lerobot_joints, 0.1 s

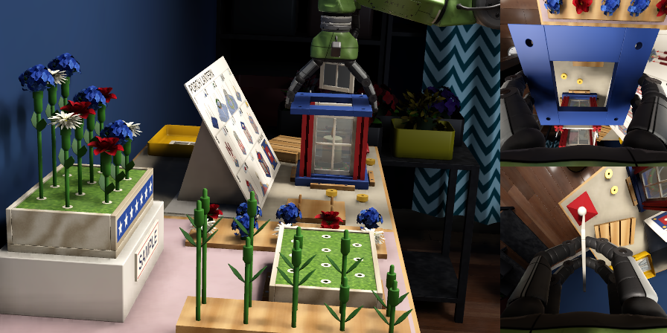R joints 12 7 72 40 104 165 34, 554 -296 275, -1 0 -100, 52 85 -1, 0, tips 19 -6 145, 18 7 146, -18 7 146, -18 -6 145. L joints 6 7 78 19 133 131 -54, 581 252 222, 0 0 -100, 100 -1 0, 126, tips 18 83 141, 18 -83 140, -18 -83 140, -18 83 140. Torso joints 834. Base. Camera 608 1900 537, 8 -96 -26, -100 -9 3
{"right_j1.pos": 11.9, "right_j2.pos": 7.0, "right_j3.pos": 71.8, "right_j4.pos": 39.5, "right_j5.pos": 104.4, "right_j6.pos": 165.1, "right_j7.pos": 34.2, "right_grip.pos": 0, "right_thumb_x.pos": 18.6, "right_thumb_y.pos": -5.8, "right_thumb_z.pos": 144.9, "right_index_x.pos": 18.4, "right_index_y.pos": 7.3, "right_index_z.pos": 145.7, "right_middle_x.pos": -18.4, "right_middle_y.pos": 7.2, "right_middle_z.pos": 145.6, "right_ring_x.pos": -18.4, "right_ring_y.pos": -5.9, "right_ring_z.pos": 145.5, "left_j1.pos": 6.2, "left_j2.pos": 7.2, "left_j3.pos": 78.3, "left_j4.pos": 18.8, "left_j5.pos": 132.5, "left_j6.pos": 130.9, "left_j7.pos": -54.1, "left_grip.pos": 100, "left_thumb_x.pos": 18.3, "left_thumb_y.pos": 82.6, "left_thumb_z.pos": 140.5, "left_index_x.pos": 18.4, "left_index_y.pos": -83.4, "left_index_z.pos": 139.9, "left_middle_x.pos": -18.4, "left_middle_y.pos": -83.4, "left_middle_z.pos": 139.7, "left_ring_x.pos": -18.4, "left_ring_y.pos": 83.3, "left_ring_z.pos": 140.0, "t1.pos": 834.3, "forward.pos": 0.0, "left.pos": 0.0, "turn_left.pos": 0.0}

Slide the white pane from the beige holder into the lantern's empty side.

{"right_j1.pos": 12.0, "right_j2.pos": 6.4, "right_j3.pos": 72.5, "right_j4.pos": 39.6, "right_j5.pos": 104.3, "right_j6.pos": 165.3, "right_j7.pos": 34.1, "right_grip.pos": 0, "right_thumb_x.pos": 18.5, "right_thumb_y.pos": 29.7, "right_thumb_z.pos": 117.3, "right_index_x.pos": 18.4, "right_index_y.pos": -41.5, "right_index_z.pos": 98.5, "right_middle_x.pos": -18.4, "right_middle_y.pos": -41.6, "right_middle_z.pos": 98.9, "right_ring_x.pos": -18.4, "right_ring_y.pos": 41.4, "right_ring_z.pos": 99.3, "left_j1.pos": 6.2, "left_j2.pos": 6.5, "left_j3.pos": 79.0, "left_j4.pos": 19.0, "left_j5.pos": 132.4, "left_j6.pos": 131.1, "left_j7.pos": -54.2, "left_grip.pos": 100, "left_thumb_x.pos": 17.6, "left_thumb_y.pos": 29.6, "left_thumb_z.pos": 148.3, "left_index_x.pos": 19.4, "left_index_y.pos": -10.4, "left_index_z.pos": 143.9, "left_middle_x.pos": -18.4, "left_middle_y.pos": -12.5, "left_middle_z.pos": 144.6, "left_ring_x.pos": -18.4, "left_ring_y.pos": 18.7, "left_ring_z.pos": 146.1, "t1.pos": 834.4, "forward.pos": 0.0, "left.pos": 0.0, "turn_left.pos": 0.0}
